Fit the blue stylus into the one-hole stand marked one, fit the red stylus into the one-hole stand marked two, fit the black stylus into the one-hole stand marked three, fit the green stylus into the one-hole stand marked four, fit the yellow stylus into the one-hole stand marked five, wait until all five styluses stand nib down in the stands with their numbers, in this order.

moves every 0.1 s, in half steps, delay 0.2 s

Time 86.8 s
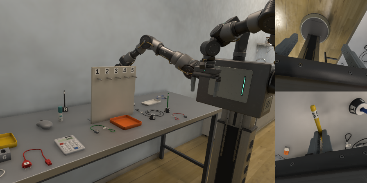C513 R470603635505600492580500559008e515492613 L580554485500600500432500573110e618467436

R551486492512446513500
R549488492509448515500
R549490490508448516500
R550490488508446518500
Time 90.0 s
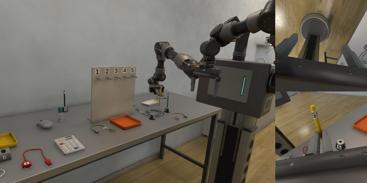C513 R543587599519524405402500481008e545503647 L580554485500600500432500573110e618467436

R491500485
R479502468
R466504450
R456508437
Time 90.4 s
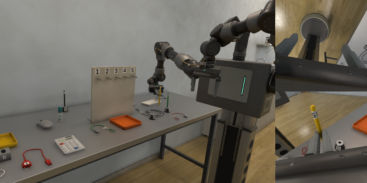C513 R541587597519524405402500481008e544504646 L580554485500600500432500573110e618467436

R456516437
R465524449
R480530470
R492532488
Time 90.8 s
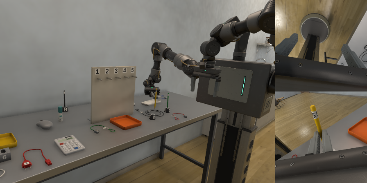C513 R533590584519524405402500480008e539505644 L580554485500600500432500573110e618467436

R497526497
R500522500
R502522501
R501524498
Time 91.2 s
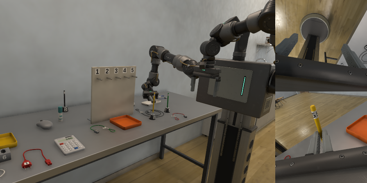C513 R530597581519524405402500481008e535513643 L580554485500600500432500573110e618467436

R500526500
R500524500
R502522501
R502518501
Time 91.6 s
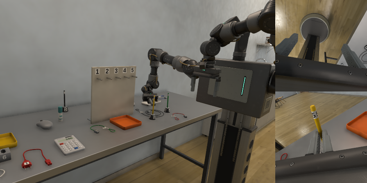C513 R530602581519524405402500481008e533517643 L580554485500600500432500573110e618467436

R502512501
R500508500
hold
hold
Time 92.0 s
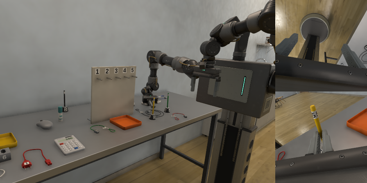C513 R530605581518524405402500481008e531521643 L580554485500600500432500573110e618467436

hold
R500500500500500500500
hold
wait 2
R500500500500500500523
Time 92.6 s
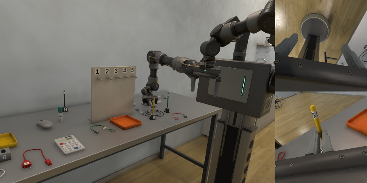C513 R530605581519523405402500481008e531521643 L580554485500600500432500573110e618467436

hold
hold
hold
hold
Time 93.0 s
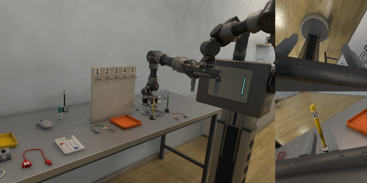C513 R530605581519523405402500481031e531521643 L580554485500600500432500573110e618467436

R499492513502500501500
R496482526
R493466545
R489448560501500498535
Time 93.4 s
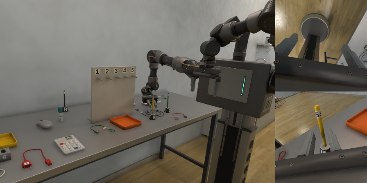C513 R530603584518524405402499481031e532519643 L580554485500600500432500573110e618467436

R488434562503500499500
R490426556504500501500
R491422550504500501500
R489422549504500500500
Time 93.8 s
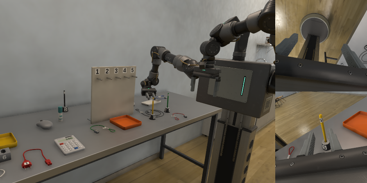C513 R527590597518526405402500481048e540509646 L580554485500600500432500573110e618467436

R491432544504500500500
R493442538504500501500
R493456527
R495470517
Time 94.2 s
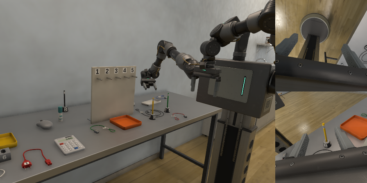C513 R525575607518530406402500481066e553500649 L580554485500600500432500573110e618467436

R498484510500500500500
hold
hold
hold
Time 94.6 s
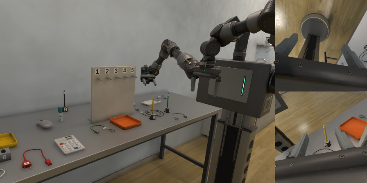C513 R525571609518530407402500481066e558500651 L580554485500600500432500573110e618467436

hold
hold
hold
hold
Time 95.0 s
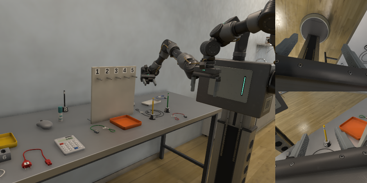C513 R525571609518530406402500481066e558500651 L580554485500600500432500573110e618467436

hold
hold
hold
hold
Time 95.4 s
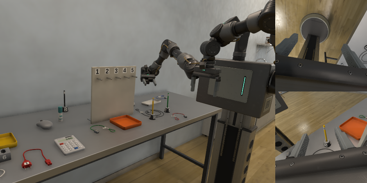C513 R525571609518530406402500481066e558500651 L580554485500600500432500573110e618467436

hold
hold
hold
hold
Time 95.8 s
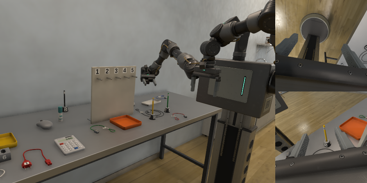C513 R525571609518530406402500481066e558500651 L580554485500600500432500573110e618467436

hold
hold
hold
hold
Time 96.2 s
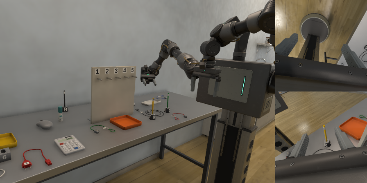C513 R525571609518530406402500481066e558500651 L580554485500600500432500573110e618467436

done
